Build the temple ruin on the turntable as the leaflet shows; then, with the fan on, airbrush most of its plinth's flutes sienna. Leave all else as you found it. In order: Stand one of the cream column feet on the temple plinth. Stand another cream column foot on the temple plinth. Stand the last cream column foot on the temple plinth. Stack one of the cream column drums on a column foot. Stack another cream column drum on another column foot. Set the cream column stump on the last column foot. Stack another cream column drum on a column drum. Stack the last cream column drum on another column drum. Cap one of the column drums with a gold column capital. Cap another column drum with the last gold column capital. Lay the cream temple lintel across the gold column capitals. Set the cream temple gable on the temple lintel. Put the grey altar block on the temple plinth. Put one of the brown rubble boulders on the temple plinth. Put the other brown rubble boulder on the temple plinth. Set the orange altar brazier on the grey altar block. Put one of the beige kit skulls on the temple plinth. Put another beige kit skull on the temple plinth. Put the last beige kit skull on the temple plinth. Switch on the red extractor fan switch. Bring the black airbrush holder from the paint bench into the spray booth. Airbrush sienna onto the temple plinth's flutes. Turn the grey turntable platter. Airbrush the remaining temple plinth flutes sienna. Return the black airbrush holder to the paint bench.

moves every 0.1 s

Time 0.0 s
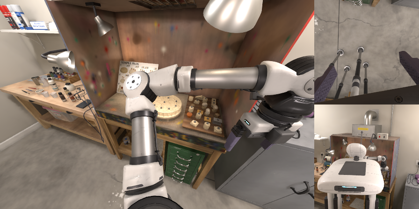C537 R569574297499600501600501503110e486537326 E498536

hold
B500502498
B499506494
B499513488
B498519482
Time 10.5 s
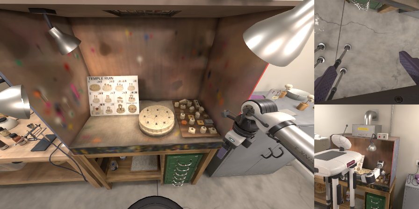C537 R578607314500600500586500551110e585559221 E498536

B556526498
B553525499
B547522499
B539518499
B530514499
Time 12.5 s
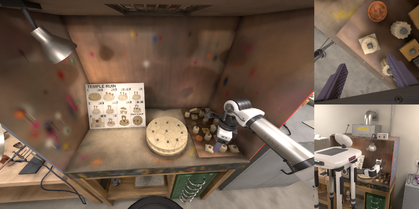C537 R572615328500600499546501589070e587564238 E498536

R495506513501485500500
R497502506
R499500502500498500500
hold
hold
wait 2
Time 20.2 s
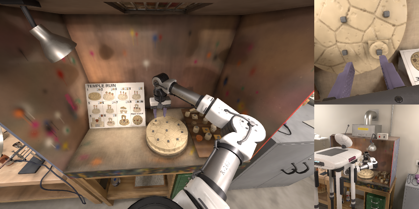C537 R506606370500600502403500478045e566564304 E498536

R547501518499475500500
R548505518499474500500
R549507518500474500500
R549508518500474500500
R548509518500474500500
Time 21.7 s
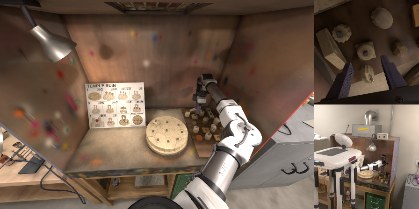C537 R569615394500600500484500401049e567570304 E498536

hold
R500502500
R500510501500499500500
R500520501500498500500
R500527501
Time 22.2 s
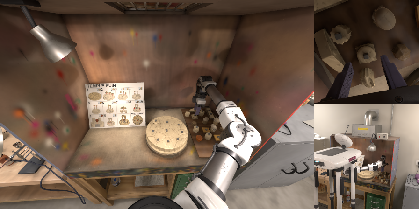C537 R569619394500600500485500401049e567572304 E498536

R500530500
R500525500
R500517500
R500508500
hold
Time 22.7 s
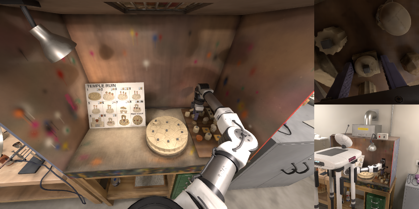C537 R569630394500600500485500401049e568578304 E498536

hold
R500500500500500500460
R500500500500500500460
R500500500500500500460
hold
R500500500500500500460
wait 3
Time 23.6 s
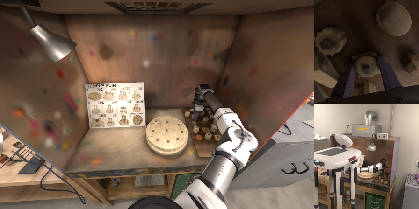C537 R569631394500600500485500401039e568578304 E498536

R499489500
R498476499500499500500
R490466495500498500500
R480463490500497500500
R468468484500495500500
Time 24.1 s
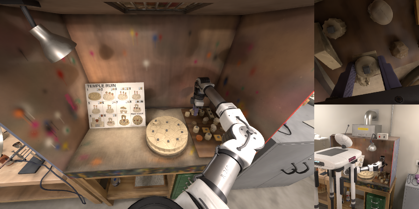C537 R566620392500600500487500401039e569571302 E498536

R460475479500495500500
R455481477499495501500
R453485476499495501500
R452489475499495501500
R452491475499495501500e502482494
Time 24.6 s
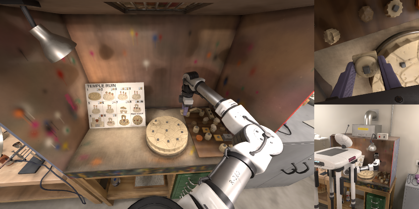C537 R541608379501600500498500400039e572566296 E498536

R452493476499495501500e500479496
R455495477500496500500e498487500
R465498482500497500500e498497502
R476499488499498501500
R488500494
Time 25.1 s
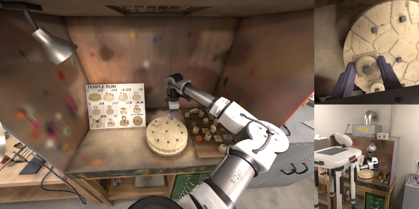C537 R520607369501600500505500400039e572562296 E498536

R496500498
hold
hold
R494507501501498500500
R489515501501497499500
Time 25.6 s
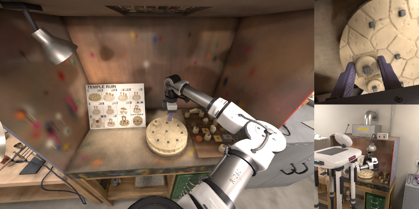C537 R517609368500600500507500400039e571563297 E498536

R490520500500497499500
R494520499
R498515499
R500510500
R500510500
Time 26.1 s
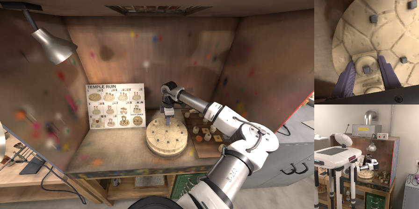C537 R515618368501600500509500400039e571567298 E498536

R500511500
R500507500
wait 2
R500502500
R500501500500500500510
R500501500500500500505
hold
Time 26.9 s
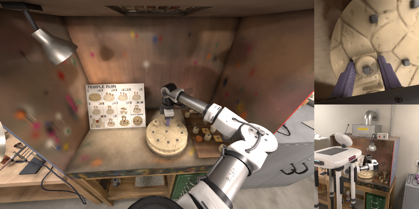C537 R515619368501600500509500400039e571568298 E498536

hold
hold
hold
R501498500
R501489500
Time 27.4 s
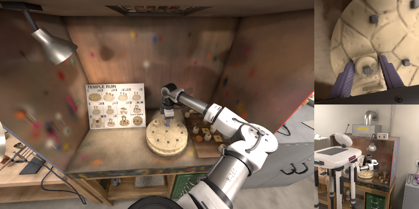C537 R515619368501600500509500400044e571568298 E498536

R502479499
R512474495
R524475490500501498500
R537483485500502497500
R546493481500502497505
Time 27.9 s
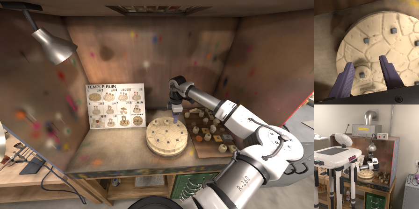C537 R525608364503600500507500400044e575562291 E498536

R550499478500501497500
R551502478500501497500
R551505478500502497500
R551506479500502497500
R551507479500502497500
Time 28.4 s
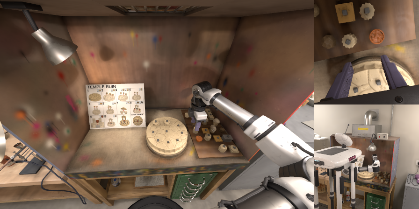C537 R556610351509600501504500400049e584563270 E498536

R550508478500502496500
R550508478500502496500
R550508479500501497500e505507470
R551508479500501497500e504508470
R551508478500502496500e502505473
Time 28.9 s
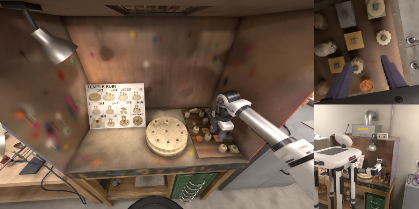C537 R583614339515599501501500400049e587565251 E498536

R549507478500502496500e501503476
R546506480500502497500e500502478
R536504485500501498500e500502485
R524502490500501498500
R512501495
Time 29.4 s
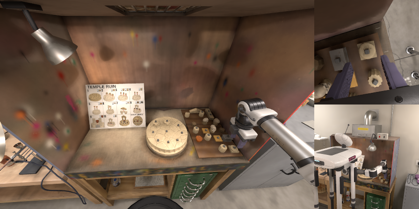C537 R603616330520598500498500400049e587567241 E498536

hold
R500500500
hold
R500501500
R503509500
R506519500500499500500
R505527500
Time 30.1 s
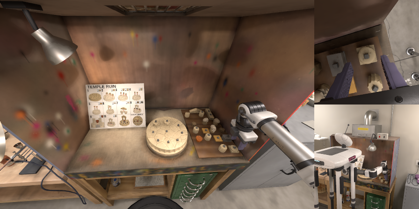C537 R604620330520598500499500400049e588569240 E498536

R503530500
R501526500
R500517500
R499508500
hold
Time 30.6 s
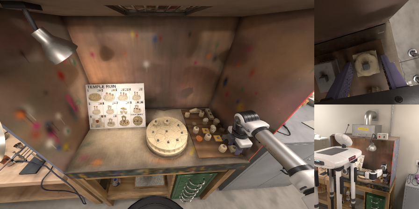C537 R605632330520598500499500400049e588574240 E498536

R500500500
R501500500500500500460
R500500500500500500460
R500500500500500500460
R500500500500500500460
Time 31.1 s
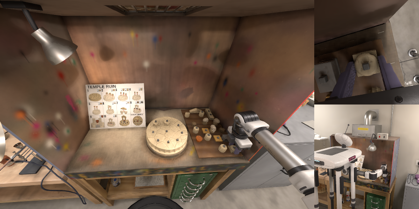C537 R605632330520598500499500400040e588574240 E498536

R500500500500500500490
R500500500500500500490
R500500500500500500490
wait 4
R499490501
R497478502
R488467505500499500500
R478462510
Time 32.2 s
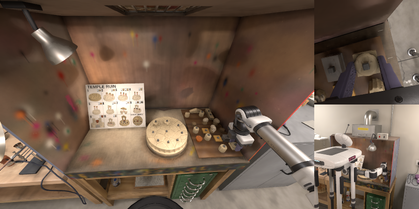C537 R602623331520598500500500400039e588570241 E498536

R468465515500498500500e499486516
R460473518e499489520
R456481520499498500500
R454486521
R453489521500499500500
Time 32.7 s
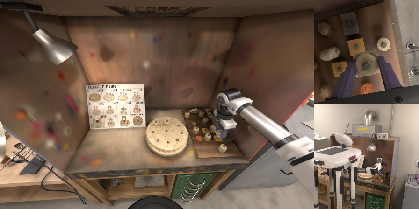C537 R581610341521598500503500400039e587563253 E498536

R452491521500498501500e493484529
R452494522e489477532
R452496522500498500500e489482532
R452497522
R452498521500498500500
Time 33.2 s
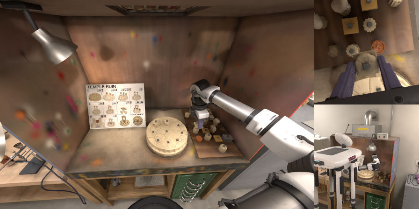C537 R557607352520598501506500400039e581554271 E498536

R453499521
R456500520500498500500
R466500515
R478500510
R489500505
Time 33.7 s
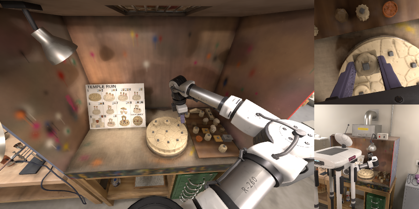C537 R534606362521598501508499400039e574552288 E498536

hold
hold
hold
hold
R498508500501500501500
R495516500
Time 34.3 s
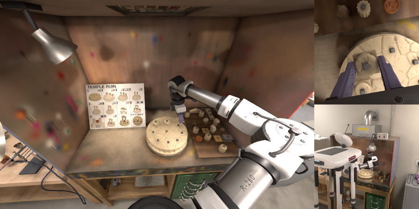C537 R533608363520598502508500400039e574553288 E498536

R496519500501501501500
R498518500
R500515500
R501511500
R501510500
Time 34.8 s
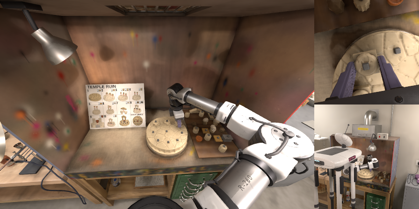C537 R532616363519598502507501400039e575557289 E498536

R501510499
R500507500
R500503500
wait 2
R500502500
R500501500500500501510
R500501500500500500505
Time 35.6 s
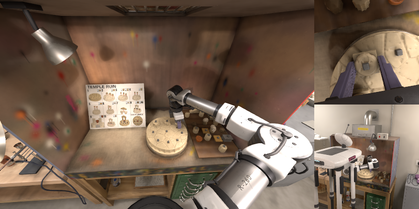C537 R532618363519598502507501400039e575558289 E498536

hold
hold
hold
hold
R500498500
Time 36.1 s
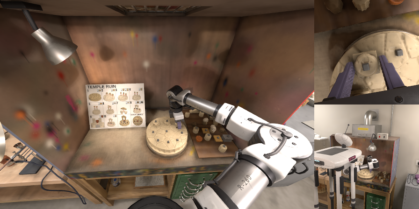C537 R532619363520598502507501400044e575558289 E498536

R500489500
R502481500500500501500
R508481499500504502500
R517487499500509504500
R530497498500513506500
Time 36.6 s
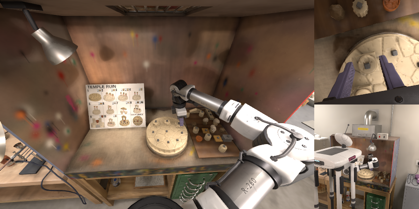C537 R536611362516599501501501400044e576556286 E498536

R541506497500517508497
R546511497500519508500
R545512497501519508500
R536510498501516506500
R524506498501511504500
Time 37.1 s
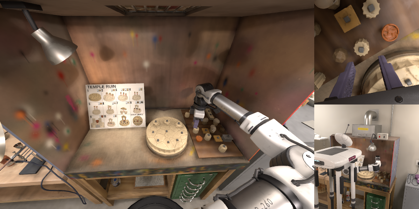C537 R558616361502600499469500405041e582562275 E498536

R512502499
R504501500
R501500501500500500500
hold
R499500500
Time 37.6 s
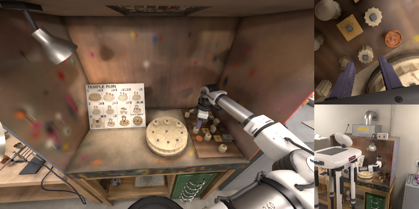C537 R562616361500600500465500406041e583563273 E498536

hold
hold
hold
R500508501501502500500
R500517502501504500500
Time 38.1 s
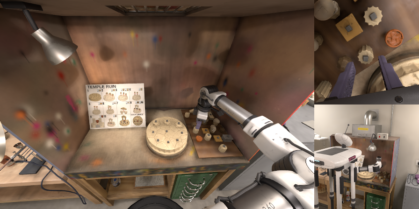C537 R561618361500600501464500407041e583564273 E498536

R500524502
R500526501
R500522500
R500514500
R500507500
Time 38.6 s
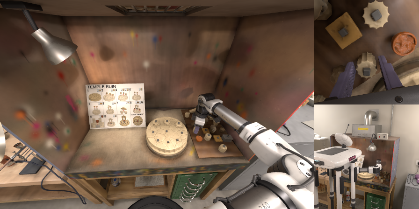C537 R562629361500600501461501408041e584569273 E498536

hold
hold
R500499500500501500460
hold
R500500500
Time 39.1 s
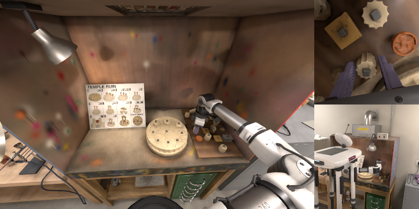C537 R562630361500600501461501408041e584570273 E498536

hold
hold
hold
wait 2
R498490500500498500500
R495479501500496500500
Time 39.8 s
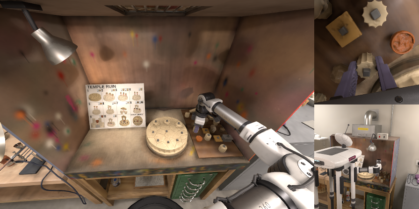C537 R561627361500600501462501407031e583569273 E498536

R486469502500492500500e497489505
R476464502500488500500
R466466503500486500500
R460469503499485500500
R456473503499485500500
